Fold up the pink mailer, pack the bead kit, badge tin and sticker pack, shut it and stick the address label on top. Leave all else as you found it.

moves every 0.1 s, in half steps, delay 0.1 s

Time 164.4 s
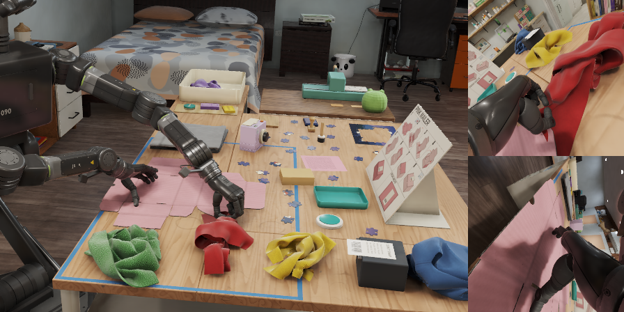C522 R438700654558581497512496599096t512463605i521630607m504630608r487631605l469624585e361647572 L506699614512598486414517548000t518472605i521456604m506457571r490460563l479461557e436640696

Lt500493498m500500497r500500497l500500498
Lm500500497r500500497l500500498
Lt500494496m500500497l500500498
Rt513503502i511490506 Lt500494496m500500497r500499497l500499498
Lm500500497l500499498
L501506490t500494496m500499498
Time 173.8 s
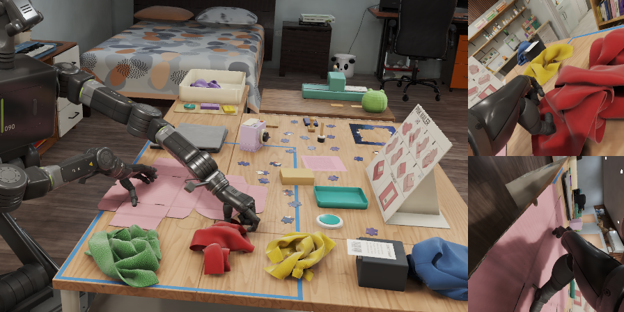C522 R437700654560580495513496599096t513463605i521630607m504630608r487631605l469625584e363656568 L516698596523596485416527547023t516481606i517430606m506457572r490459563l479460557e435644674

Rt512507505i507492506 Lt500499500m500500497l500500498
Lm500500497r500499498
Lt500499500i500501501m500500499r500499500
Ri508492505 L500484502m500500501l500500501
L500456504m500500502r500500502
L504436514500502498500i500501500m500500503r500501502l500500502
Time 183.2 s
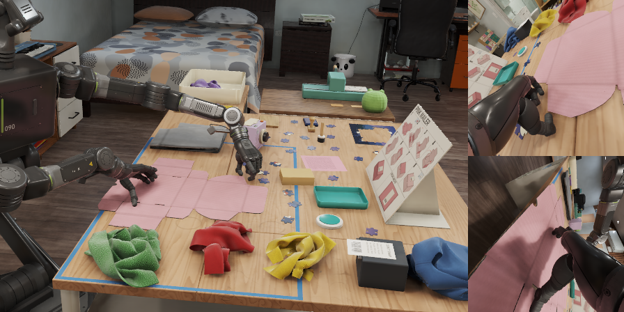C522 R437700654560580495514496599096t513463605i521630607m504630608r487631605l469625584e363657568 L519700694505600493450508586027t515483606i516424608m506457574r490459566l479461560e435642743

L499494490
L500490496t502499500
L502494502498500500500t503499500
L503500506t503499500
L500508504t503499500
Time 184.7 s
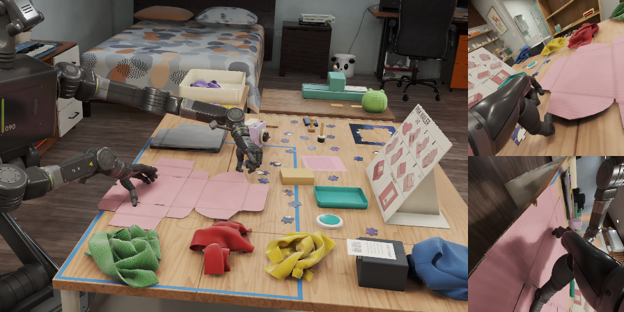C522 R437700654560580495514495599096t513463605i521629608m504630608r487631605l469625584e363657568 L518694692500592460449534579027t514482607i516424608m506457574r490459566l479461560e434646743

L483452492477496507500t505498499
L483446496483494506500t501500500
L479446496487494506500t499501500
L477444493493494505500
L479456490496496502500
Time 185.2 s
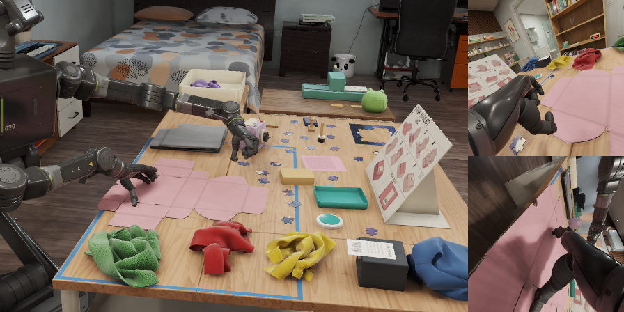C522 R437700654560580495514495599096t513463605i521629608m504630608r487631605l469625584e363657568 L513681690498584446444544570026t517482606i516424608m506457574r490459566l479461560e430645751

Ri508490506 L489478495498498502500
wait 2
Ri509490506
hold
L504504500502498500500
L519530512512494501500
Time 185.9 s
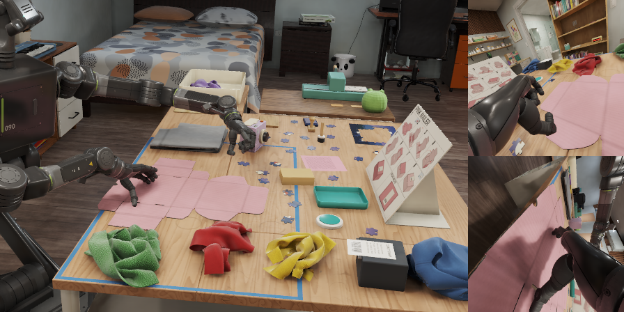C522 R437700654560580495514495599096t513463605i521629608m504630608r487631605l469625584e363657568 L511676689498583445443544569027t517482606i516424608m506457574r490459566l479461560e428642755

L535560522524490501500
Rt511511507 L537574524528486501500
L528572519530484501500
L517568512530484501500e507496491
L510562503528486501500
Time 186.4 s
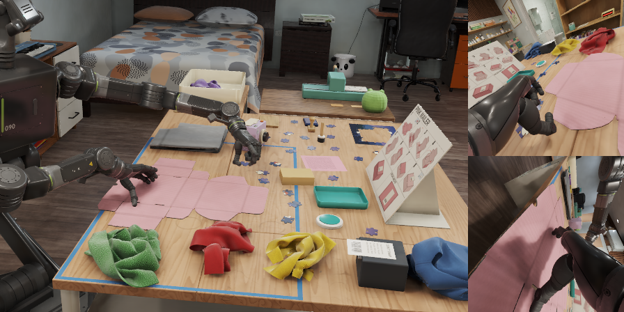C522 R437700654560580495514495599096t513463605i521629608m504630608r487631605l469625584e363657568 L518691695501592461436530570027t517482606i516424608m506457574r490459566l479461560e431644750

L504538500516490500500
L502514498506496499500
hold
L500502500
L500502500502502500500t499501501
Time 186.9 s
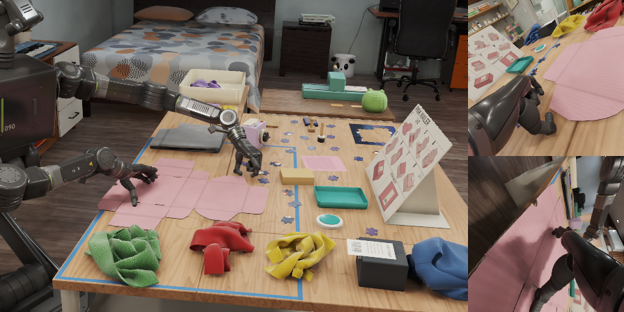C522 R437700654560580495514495599096t513463605i521629608m504630608r487631605l469625584e363657568 L520699696503596473431521569026t517482606i516424608m506457574r490459566l479461560e431643749

R498534496 L500502496508510497500
R498538496 L499500492514518496500
L499498488518524496500t498501500
Ri509491505 L500498486519524494500
L501496488519524494500t500500499
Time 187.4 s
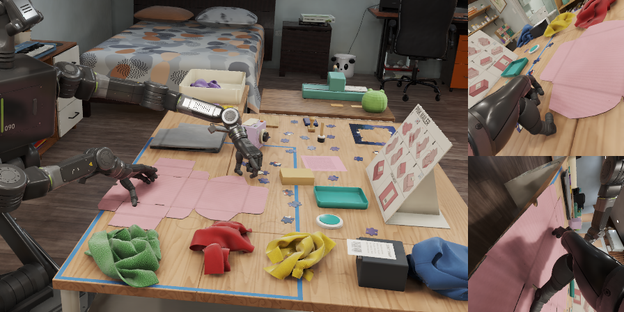C522 R437700654560580495514495599096t512463605i521629608m504630608r487631605l469625584e363657568 L519699695503598482439516578027t516482607i516424608m506457574r490459566l479461560e433643746

L499496488518522496500t501500500
Ri510490506 L501496492510514497500
hold
hold
hold
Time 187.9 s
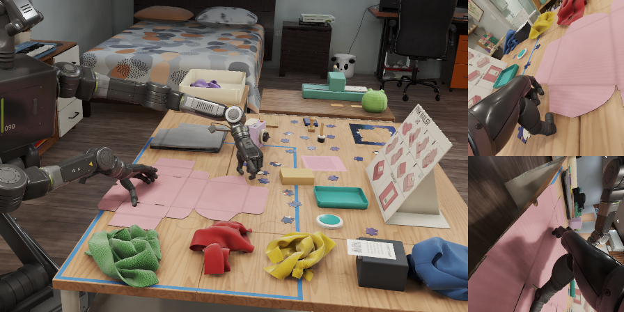C522 R437700654560580495514495599096t512463605i521629607m504630608r487631605l469625584e363657569 L519698693505600492452509587027t516483607i516424608m506457574r490459566l479461560e436641742

L500508500
L500514500500498502500
Rt512511507
L500502498
hold
Ri511490507
Lt500499500
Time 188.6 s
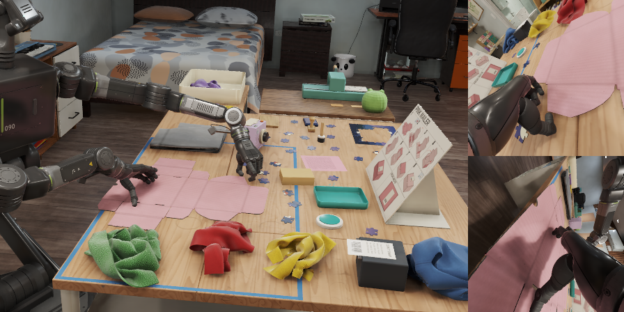C522 R437700654560580495515495599096t512463605i521629607m504630608r487631605l469625584e363657569 L519700693504600492451508587027t516482607i516424608m506457574r490459566l479461560e436642742

L496502496
L489502495
L491502491
L495502489t501500500
L499502488
hold
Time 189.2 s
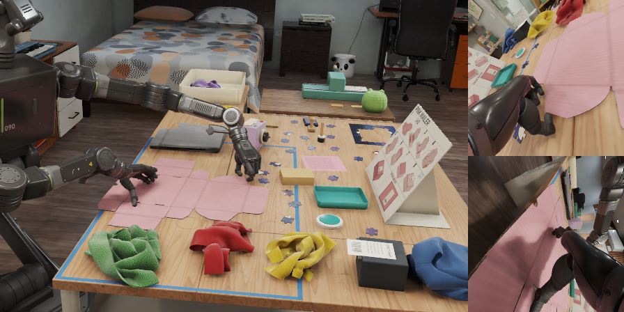C522 R437700654560580495514495599096t512463605i521629608m504630608r487631605l469625584e363657568 L518700693504600493451508587027t514482607i516424608m506457574r490459566l479461560e435642743

Lt503500500
Lt504500500
hold
Rt513511507 L499494492500500500500t505499500
L499488492
Ri512491505 Lt505499499
Lt505499499
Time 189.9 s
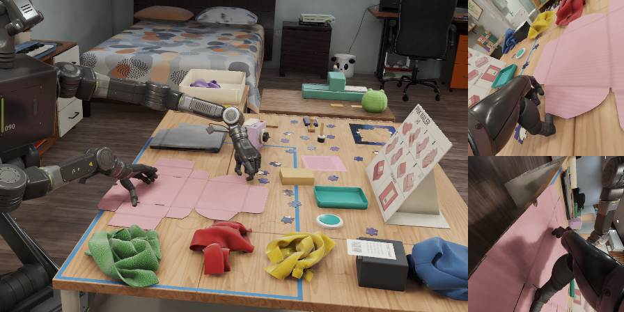C522 R437700654560580495514495599096t513463605i521629608m504630608r487631605l469625584e363657568 L517699692504600493451508587028t515483607i516424608m506457574r490459566l479461560e435642744

hold
L499498490t505498499
hold
L499496490
L499496492t505498498
L500498498
L502502502t505498498
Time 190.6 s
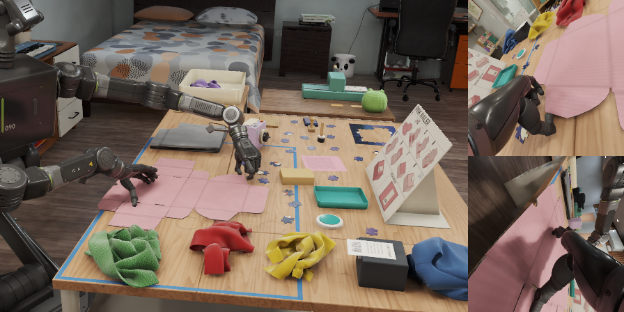C522 R437700654560580495515495599096t513463605i521629607m504630608r487631605l469625584e363657568 L518698693504600493451508587027t516482607i516424608m506457574r490459566l479461560e435641744

L502508502
L500512498
L499510488
L498504480t501501500
hold
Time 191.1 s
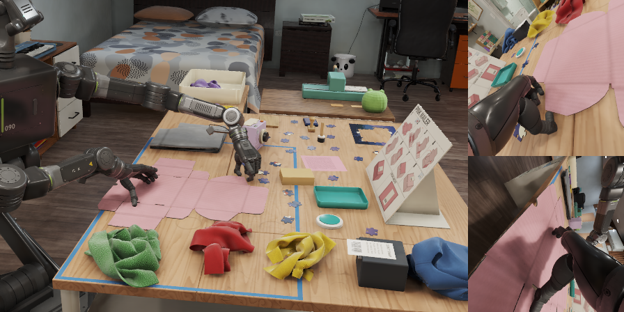C522 R437700654560580495515495599096t513463605i521629607m504630608r487631605l469625584e363657568 L518700693504600493451508587025t518481606i516424608m506457574r490459566l479461560e435642744

Lt502501500
hold
hold
L499496490484500504500t503500500
L499488490468500506500
L499480492462500506500
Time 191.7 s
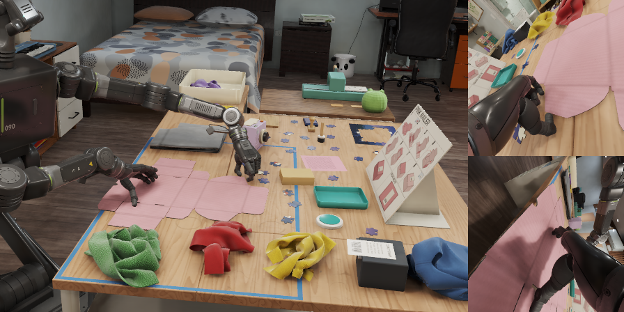C522 R437700654560580495515495599096t513463605i521629607m504630608r487631605l469625584e363657568 L517700692503599489451511587028t516483607i516424608m506457574r490459566l479461560e435643743

Rt512511507i512491506 L499478492460500506500t503498499
L499476492460500506500t504498499
L499478492462500506500e501512488
L501484492474500503500t504498499
L501494490
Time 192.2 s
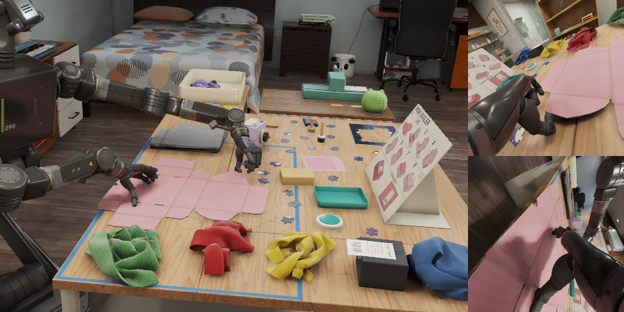C522 R437700654560580495515495599096t513463605i521629607m504630608r487631605l469625584e363657568 L517694692498590457450536579027t515482606i516424608m506457574r490459566l479461560e434647742

hold
hold
L492478487494498503500t503499500
L488456485489496505500
L487448487489494505500t502500500
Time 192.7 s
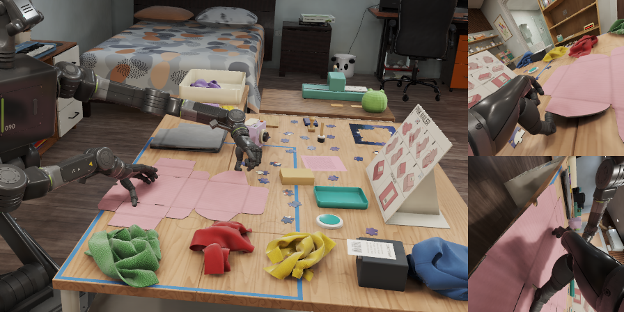C522 R437700654560580495515495599096t513463605i521629608m504630608r487631605l469625584e363657568 L517691691498588452450540577026t517481606i516424608m506457574r490459566l479461560e434647743

L489454495493494505500t498501500
L494468499498492504500
L500482502502492504500
L511504509510490503500t499501500
L520526514518488502500
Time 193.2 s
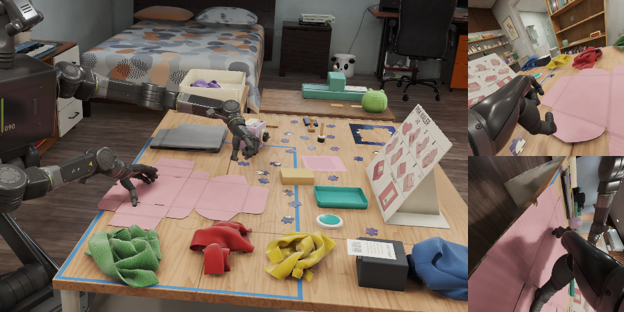C522 R437700654560580495515495599096t513463605i521630607m504630608r487631605l469625584e363657569 L514681689497585448444542571026t517482606i516424608m506457574r490459566l479461560e431644750

L524546515525486503500t499500500
Ri512490505 L526558513526486501500
L519564506528486501500
L512560501526486499500e505498491
L504538498516492498500e502494500
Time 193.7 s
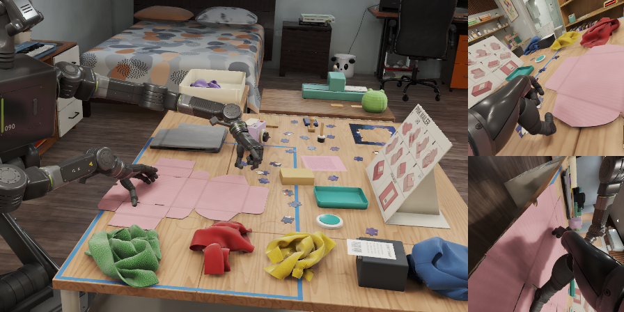C522 R438700654560580495515495599096t513463605i521629607m504630608r487631605l469625584e363657569 L520693694501594467435526571027t516482606i516424608m506457574r490459566l479461560e432644747

L502512500e500496502
hold
Ri513490506
L500500498502500500500
L498502496508508499500
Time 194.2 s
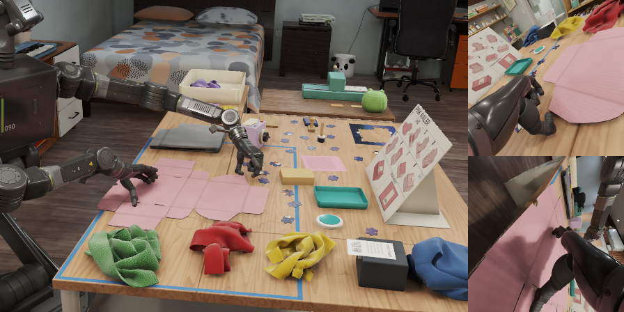C522 R438700654560580495515496599096t513463605i521629607m504630608r487631605l469625584e363657569 L520698694503596473432521570027t516482606i516424608m506457574r490459566l479461560e433643747

L493504495516516496500
Ri512490507 L491506493518522496500
L491506493518522496500
L491506493519522494500
L491506491517520494500
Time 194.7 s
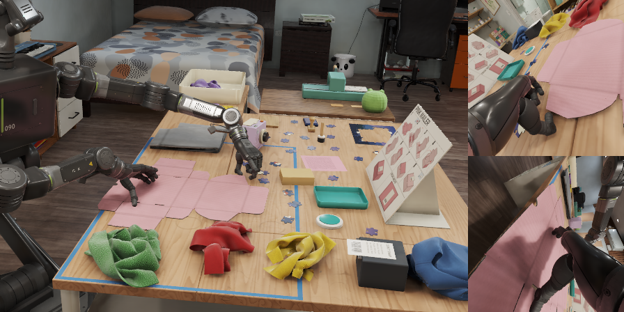C522 R438700654560580495515495599096t513463605i521629607m504630608r487631605l469625584e363657569 L519699693502599484443514581027t516482606i516424608m506457574r490459566l479461560e434642745

L494504487512514497500
L496502484502506500500
L499494488486500504500
L499486492471500507500
L499480494462500506500t501500500
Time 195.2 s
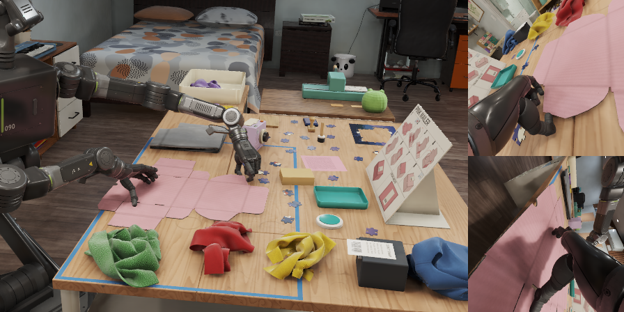C522 R438700654560580495515495599096t513463605i521629608m504630608r487631605l469625584e363657568 L517700692504599489451511587027t515482606i516424608m506457574r490459566l479461560e435642743

L500478496462500504500t502500501
L500478496462500506500
Rt512510507i512490505 L501478492464500506500t503499500
L501476490470500505500
L498476486476500505500t504498499
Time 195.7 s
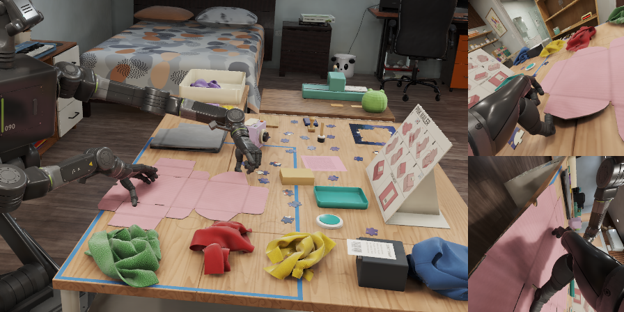C522 R438700654560580495515495599096t513463605i521629608m504630608r487631605l469625584e363657568 L517694691499591459451535580028t514483607i516424608m506457574r490459566l479461560e434647742

L498478482480500504500
Rt512511507i512491506 L498480480486500504500
L497480476490498503500
L497482476
L498490486496498500500
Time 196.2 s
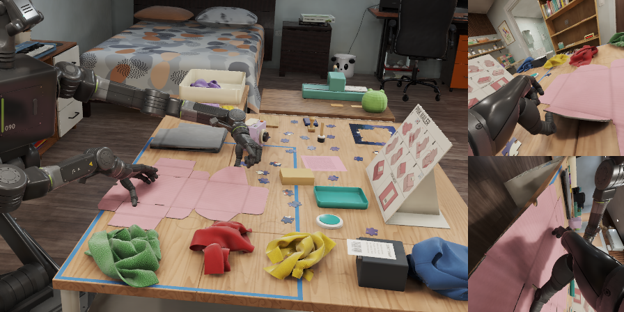C522 R438700654560580495515495599096t513463605i521629607m504630608r487631605l469625584e363657568 L516688687496584446450545574026t517482606i516424608m506457574r490459566l479461560e434648741

hold
hold
L502498498500500500500
hold
L502500498500498502500t500499500
L506510499503486508500
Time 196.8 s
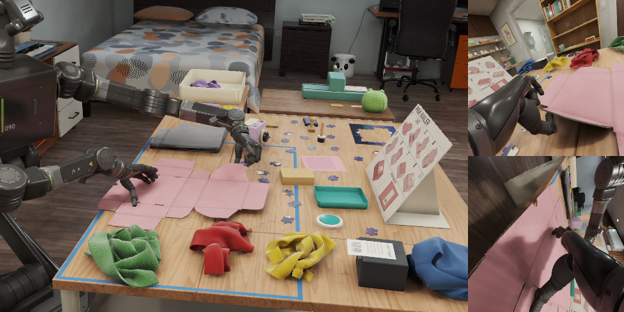C522 R438700654560580495515495599096t513463605i521629607m504630608r487631605l469625584e363657568 L516687685496583444449546573027t518482606i516424608m506457574r490459566l479461560e434648742

L510518501506476513500t499500500
L510516501504472516500e489492527
L508510501500472516500
L504500504492476517500
L502490502486482516500t500499500
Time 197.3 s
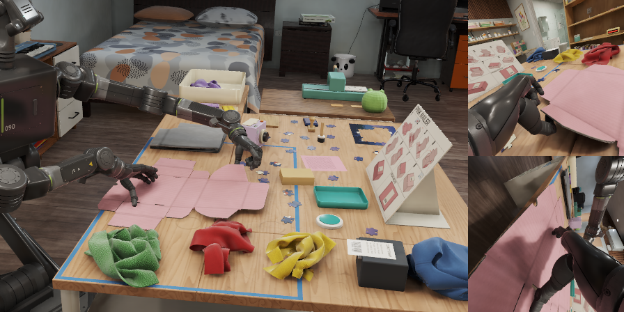C522 R438700654560580495515495599096t513463605i521629607m504630608r487631605l469625584e363657568 L518690686497583445430538560027t516482607i516424608m506457574r490459566l479461560e432647747

L498476500479486512500
L492468501477490511500
L486458502477492509500e481506526
L480450500479496506500e477506529
L470442501485498506500e472494539
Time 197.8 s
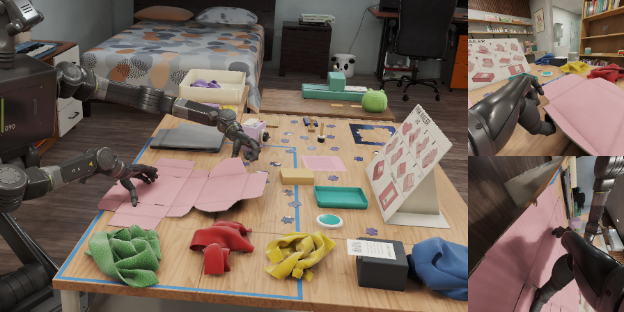C522 R438700654560580495515495599096t513463605i521629607m504630608r487631605l469625584e363657568 L516681686496571430421540545027t515482607i516424608m506457574r490459566l479461560e428648752

L462436500490498503500e469478550
L452434503e464468556
L444436504498500502500e462460557
L436442507t502500499e458450557
L434450507t503500499e458444553
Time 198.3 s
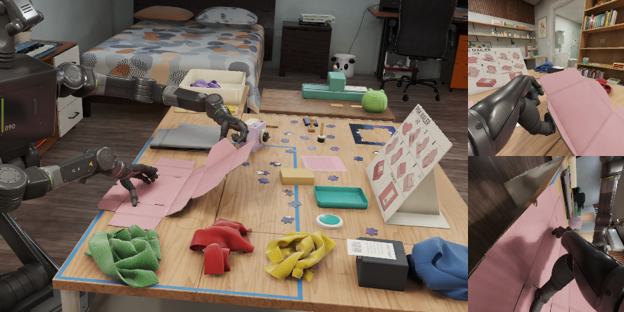C522 R438700654560580495515495599096t513463605i521629607m504630608r487631605l469625584e363657568 L504665687496566425419541542026t515482607i516424608m506457574r490459566l479461560e419642765

L448466504e470452538
L468482500
Ri512491505 L480490500
L480490502
L475490493498504500500t502501501e491472511
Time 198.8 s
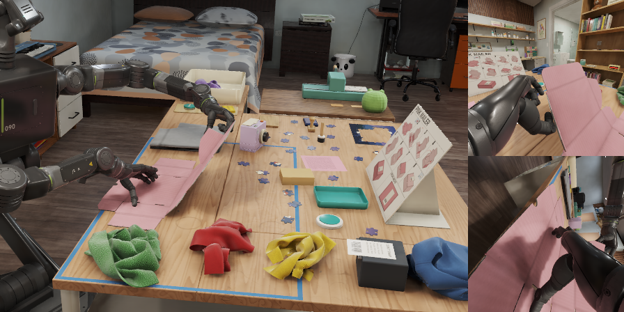C522 R438700654560580495515495599096t513463605i521629607m504630608r487631605l469625584e363657568 L493658689495566425419541542026t516481606i516424608m506457574r490459566l479461560e412630774

L471490479498508500500e485540506
L475492493500502500500t503502501e472592505
L469492510502494500500e457582513
Rt512511508 L449488510e450548520
L439488493t499500500
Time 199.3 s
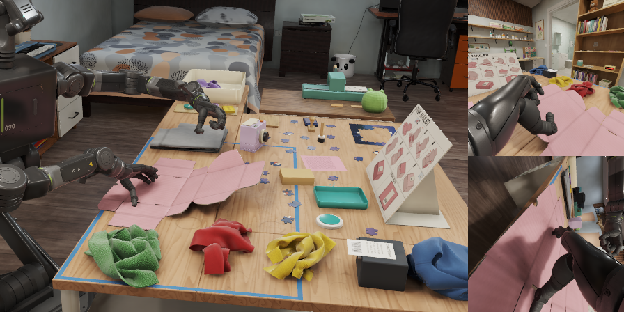C522 R438700654560580495515495599096t513463605i521629607m504630608r487631605l469625584e363657569 L485656688495566425420542542027t518483607i516424608m506457574r490459566l479461560e406638777

L437492481502502500500t498499500
L435502481504504498500
Ri512491506 L434510487506504495500
L455510493
Rt512512508 L481504496502502500500
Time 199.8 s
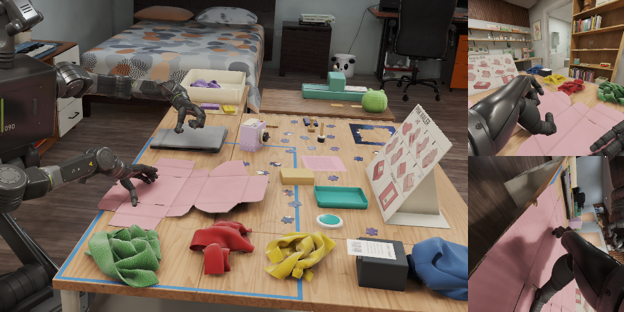C522 R437700654560580495515495599096t513463605i521629607m504630608r487631605l469625584e363657569 L467656685496568427421543544027t517482607i516424608m506457574r490459566l479461560e394645781

hold
hold
hold
hold
L504502496
L506502495
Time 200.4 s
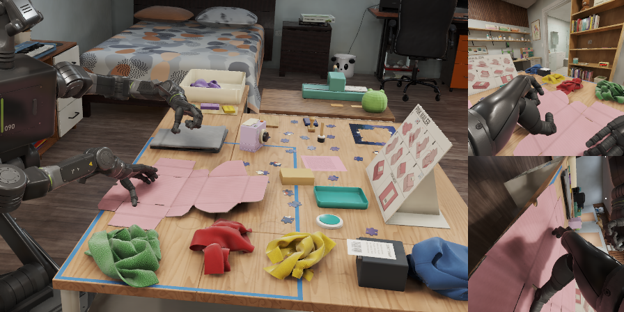C522 R437700654560580495515495599096t512463605i521629608m504630608r487631605l469625584e363657569 L466656685495569427421542545027t517482607i516424608m506457574r490459566l479461560e393646781

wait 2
Ri512491505
hold
L517506504
L553518520496500500500
L587528537492498503500
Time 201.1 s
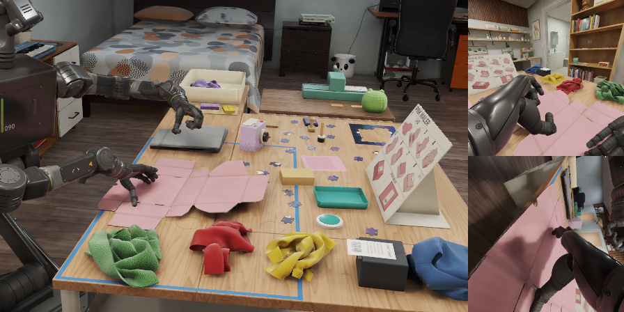C522 R437700654560580495515495599096t512463605i521629607m504630608r487631605l469625584e363657569 L468656685495569427421542545027t517482607i516424608m506457574r490459566l479461560e393645781

L599532541492498505500
L601534541492498503500
L599536537492498503500
L596544531494496503500
L595550523496496502500
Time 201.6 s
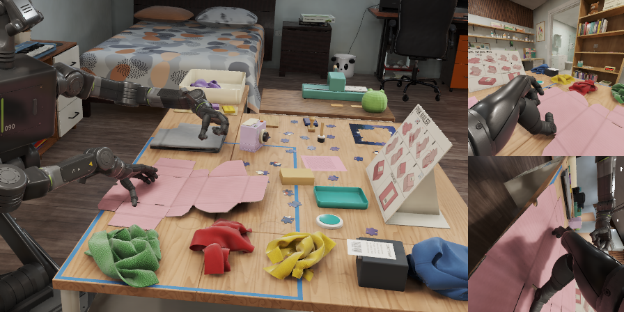C522 R437700654560580495515495599096t512463605i521629607m504630608r487631605l469625584e363657569 L491664696494563423420543541027t517482607i516424608m506457574r490459566l479461560e405651773

L592558512
L582562497498498500500
L571566484
Ri512491506 L553564470
L538554460
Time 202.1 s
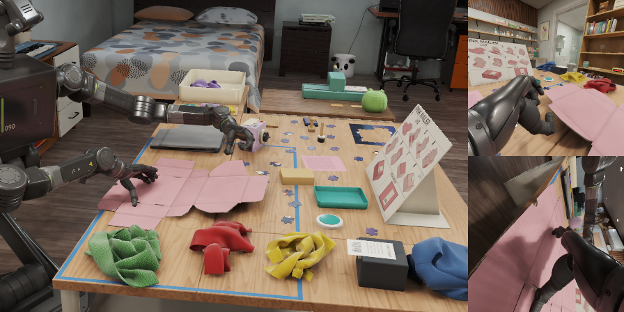C522 R438700654560580495515495599096t512463605i521629607m504630608r487631605l469625584e363657568 L513679698494560420419544539027t517482607i516424608m506457574r490459566l479461560e422660752

L520538449
L506518449
L495494452e494506503
L486472463500500498500e486500522
L477454476500500496500
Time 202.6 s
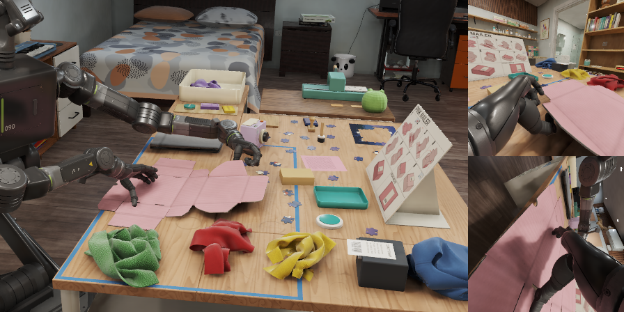C522 R438700654560580495515495599096t513463605i521630607m504630608r487631605l469625584e363657569 L517687686494561421419543539027t517482607i516424608m506457574r490459566l479461560e426663742

L472442487499500494500
L465434496499500494500
L460436501499500492500
L452440505497500490500
L448442506497500488500t500500499
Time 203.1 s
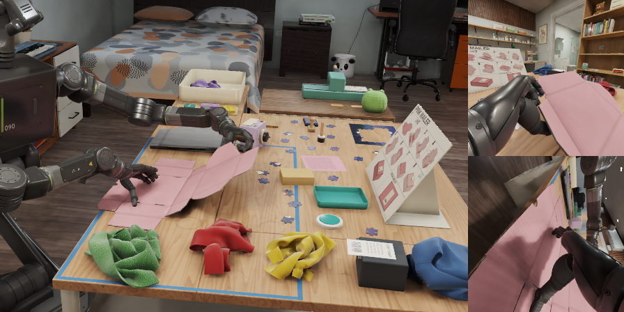C522 R437700654560580495515495599096t513463605i521629608m504630608r487631605l469625584e363657569 L510672683498561421421548539027t516482607i516424608m506457574r490459566l479461560e420660754

L444448506497500490500t501500499e458474559
L438452507499500488500e456472557
L434458507499502488500e451478552
L432462508497502488500
L431470510497502488500
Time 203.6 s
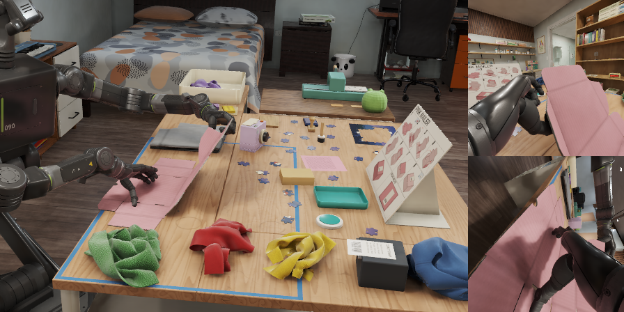C522 R437700654560580495515495599096t513463605i521629608m504630608r487631605l469625584e363657569 L494659685505559419427557538026t515482606i516424608m506457574r490459566l479461560e408654769

Ri512490505 L439476509499500490500t502501500
L466488504
hold
hold
hold
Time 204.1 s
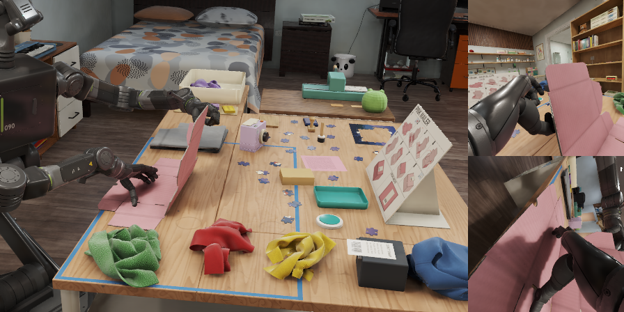C522 R438700654560580495515495599096t512463605i521629607m504630608r487631605l469625584e363657569 L482653688509558419431563537027t516482606i516424608m506457574r490459566l479461560e398655775

hold
R496538496497498488500 L485502490506500513500t502501501
R496538496495498476500 L468502481513500527500
R496538496496498480500 L455508479517502526500
Ri512490507 L452518483514504519500
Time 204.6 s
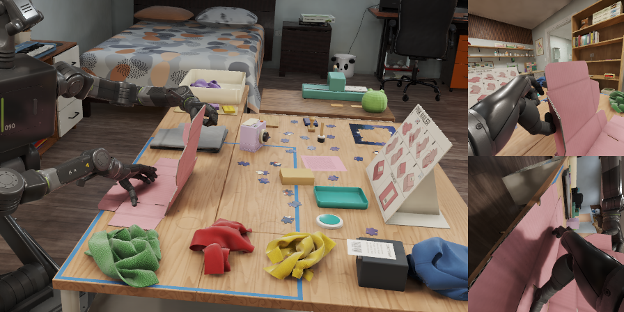C522 R438699654567574494515495599096t512463605i521629607m504630608r487631605l469625584e360661568 L479653686503561421426555539026t515482606i516424608m506457574r490459566l479461560e398648778

L453534489511504511500t503501501
L455546493510506503500e473504511
L460562499509508495500t502501500e470522505
L464574500509510493500e468536502
L464582502509508493500i500501500e468540498
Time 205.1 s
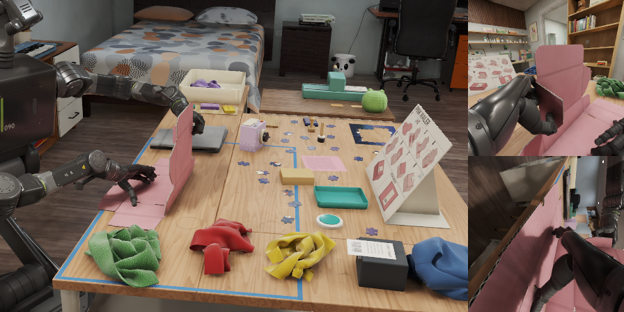C522 R437699654570571493514495599096t512463605i521629607m504630608r487631605l469625584e359663569 L467662685496569428425545548027t518483607i516423608m506457574r490459566l479461560e393645781

Ri513490506 L462578502509506495500t499500500e464532500
L450574504512504497500e456522505
L440568505514502496500m500500501e449508512
L430560508514500498500t499500500
L436550507514500498500t499499500m499499502
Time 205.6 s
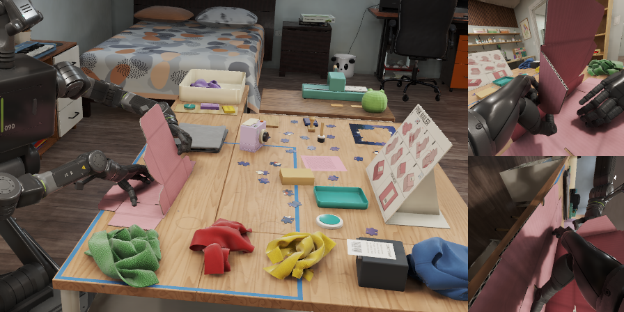C522 R437699654570571494514495599096t512463605i520629607m504630608r487631605l469625584e359663568 L455681688496575434429544555028t517483607i516424608m506457573r490459566l479461560e382653782

Rt513512508i514490506 L488516497508502499500
L543482487500502502500i500502500
L576472481t500498499i500501499
Rt514511507 L587482482498500502500t500500499i500501500e579484483
L586492492t500501500m501500501e568490480
